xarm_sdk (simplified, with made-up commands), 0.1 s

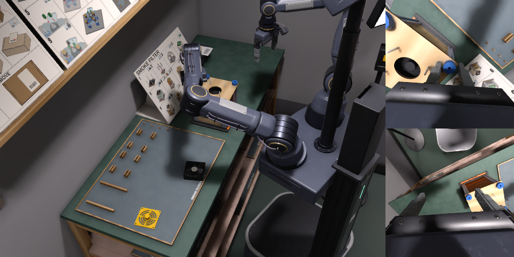R 362 -105 328, 0 0 -100, 0 100 0, 110. L 549 155 173, 0 1 -100, 59 81 1, 36. Base. Camera -480 1140 1345, 53 -49 -70, -72 -69 -7
right.set_servo_cartesian([361.9, -105.5, 327.8, -180.0, -0.1, -180.0])
right.set_gripper_position(850)
left.set_servo_cartesian([549.1, 155.0, 172.6, 179.5, -0.4, 144.0])
left.set_gripper_position(277)
base.move(0.0, 0.0, 0.0)

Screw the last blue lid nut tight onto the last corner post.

right.set_servo_cartesian([361.6, -105.6, 327.7, -180.0, -0.1, -180.0])
left.set_servo_cartesian([548.8, 154.7, 172.8, 179.4, -0.3, 171.0])
base.move(-0.1, 0.0, 0.0)
